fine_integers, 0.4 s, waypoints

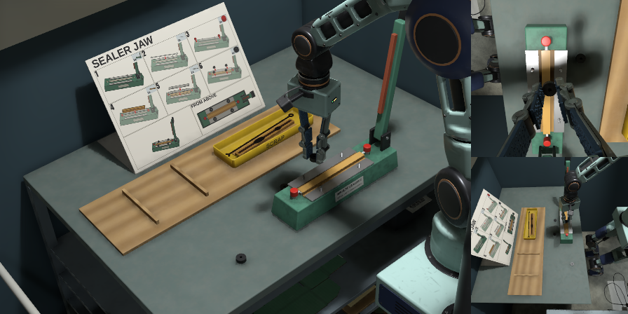R 437 2 146, 1 0 -100, 96 27 1, 20. Base. Camera -523 875 1151, 65 -45 -61, -61 -79 -8
43696,206,14606,18931,24938,111,2044,0,0,0

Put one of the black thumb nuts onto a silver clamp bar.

40455,1474,14182,8562,30141,-38,1075,8,-6,0
